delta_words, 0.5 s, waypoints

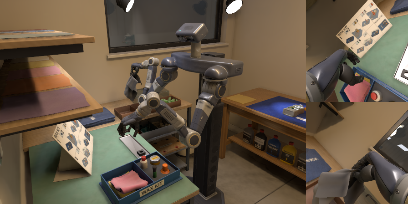R -181 405 1729, -43 85 30, -70 -53 48, 0, tips 15 37 125, 25 50 126, 3 48 125, -10 43 56, -22 42 51. L -142 554 998, -10 100 0, 99 10 -3, 44, tips 15 -17 124, 23 -76 125, 6 -76 125, -10 -40 66, -21 -39 60. Base. Camera 1576, -1 35 94, 100 3 0

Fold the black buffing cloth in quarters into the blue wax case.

R left 54 up 11 near 68 tipnear 1 ccw 5 tipright 2t503525490i495487494m502490493r499500501l500500500 L right 0 close 1t500499500i500500500m500500500r500500500l500500500 B500500500
